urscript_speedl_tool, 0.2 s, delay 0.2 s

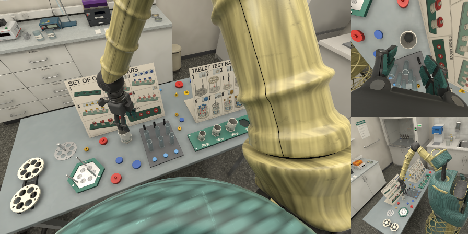R -218 573 434, 1 100 0, 28 0 96, 68. Base. Head -20 51. Camera 1602, 0 78 62, 100 0 0

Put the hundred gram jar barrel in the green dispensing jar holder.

speedl(in_tool([0.038, -0.016, 0.059, 0.00, 0.00, 0.03]), a=5)
rq_move(101)
set_base([0.000, 0.000, 0.00])
set_head([0.00, 0.00])
